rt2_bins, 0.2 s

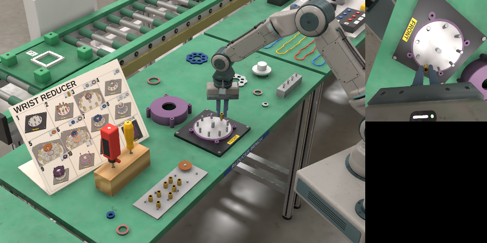R 551 241 58, -1 -1 -100, 50 86 -1, 13. Base. Camera -707 1140 1152, 70 -41 -59, -51 -86 0

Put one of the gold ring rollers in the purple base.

0 129 128 124 128 128 128 254 128 128 128
